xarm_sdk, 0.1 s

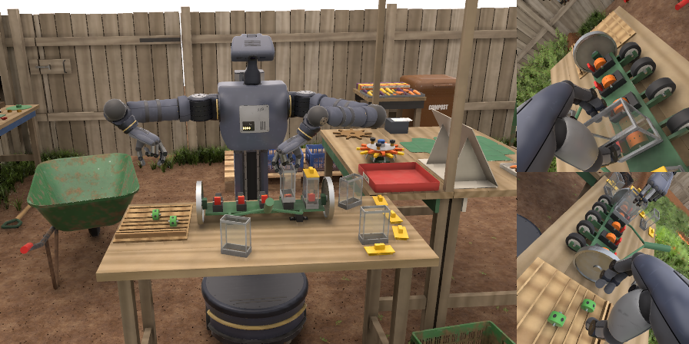R 422 -399 225, 0 0 -100, 3 100 0, 42, tips 15 18 124, 24 75 125, 6 75 125, -10 40 66, -21 39 60. L 470 85 187, 2 1 -100, 3 100 1, 38, tips 16 -19 124, 24 -73 125, 7 -73 125, -10 -43 56, -22 -42 51. Base. Camera 2091 -179 750, -94 9 -33, 10 99 -1
right.set_servo_cartesian([421.9, -398.9, 224.8, 180.0, 0.1, 178.1])
right.set_gripper_position(369)
right.move_thumb(14.7, 18.3, 124.3)
right.move_index(23.7, 74.8, 125.2)
right.move_middle(6.3, 75.1, 125.2)
right.move_ring(-10.2, 40.1, 65.9)
right.move_little(-21.1, 38.9, 59.5)
left.set_servo_cartesian([469.8, 84.5, 187.4, 179.4, 1.0, 178.2])
left.set_gripper_position(339)
left.move_thumb(16.1, -19.5, 124.1)
left.move_index(24.0, -72.7, 125.2)
left.move_middle(6.6, -72.8, 124.9)
left.move_ring(-10.2, -43.1, 56.2)
left.move_little(-21.9, -41.7, 50.9)
base.move(0.0, 0.0, 0.0)

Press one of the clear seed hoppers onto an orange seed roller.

right.set_servo_cartesian([421.9, -398.6, 225.0, 180.0, 0.1, 178.1])
right.set_gripper_position(367)
right.move_thumb(14.8, 17.6, 124.3)
right.move_index(23.7, 74.7, 125.1)
right.move_middle(6.3, 74.9, 125.1)
right.move_ring(-10.3, 40.0, 65.9)
right.move_little(-21.4, 39.1, 58.8)
left.set_servo_cartesian([470.0, 84.4, 184.3, 179.4, 1.0, 178.2])
left.set_gripper_position(208)
left.move_thumb(18.3, -45.5, 117.1)
left.move_index(22.5, -59.8, 122.2)
left.move_middle(6.1, -60.0, 121.0)
left.move_ring(-10.6, -42.6, 55.8)
left.move_little(-21.5, -41.7, 50.8)
